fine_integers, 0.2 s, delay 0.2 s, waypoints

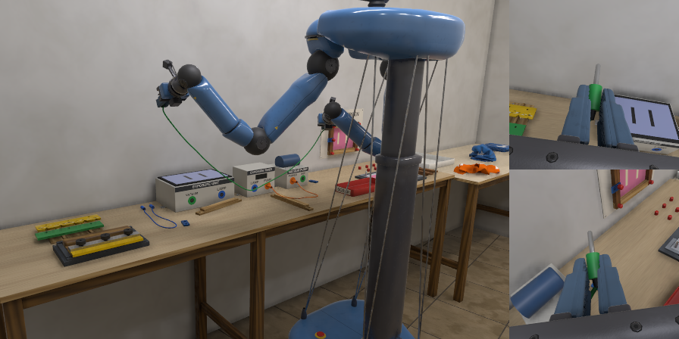R 402 -165 1122, 70 -58 -43, -64 -77 0, 14. L 407 687 1265, 91 0 -42, 0 -100 0, 14. Base. Camera -968 1329 1371, 77 -60 -23, -61 -79 1
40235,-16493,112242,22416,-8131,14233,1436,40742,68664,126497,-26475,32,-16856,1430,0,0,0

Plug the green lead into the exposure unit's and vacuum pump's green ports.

40221,-16333,112304,22406,-8123,14238,0,40657,68769,126407,-26477,25,-16865,0,-12,13,1
